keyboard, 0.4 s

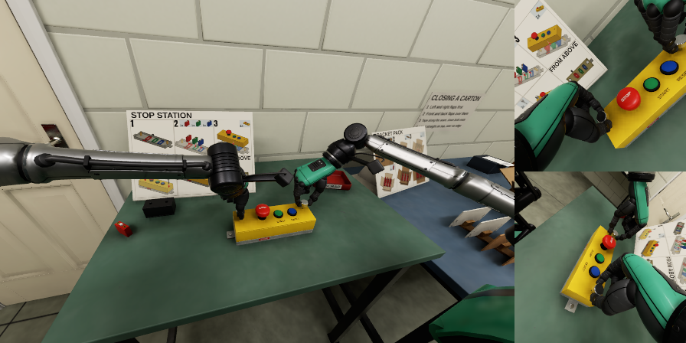R 157 337 379, -1 100 1, -98 0 -19, 7, tips 16 31 124, 15 62 125, 7 45 64, -10 41 57, -21 41 52. L -29 338 335, 1 100 -1, 1 -1 -100, 6, tips 20 -33 124, 15 -63 125, 7 -45 63, -10 -41 57, -22 -41 51. Base. Camera 1297, 3 53 85, 100 -5 0

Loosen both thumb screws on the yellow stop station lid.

R> q44 x7 thumb 0 -2 1 index 0 3 1 ring 0 1 -1 little 0 1 -1 L> r1 w1 q44 x6 thumb -1 -1 0 ring 0 -1 0
